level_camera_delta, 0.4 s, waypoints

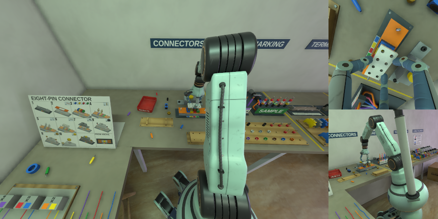R 209 517 571, 0 100 -1, 2 1 100, 49, tips 0 -35 147, 25 18 145, -25 18 145. Base. Head -45 45. Camera 609, 0 71 71, 100 0 0

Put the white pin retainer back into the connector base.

R500503501501500500486t500512497i494493497m506493497 B500500500
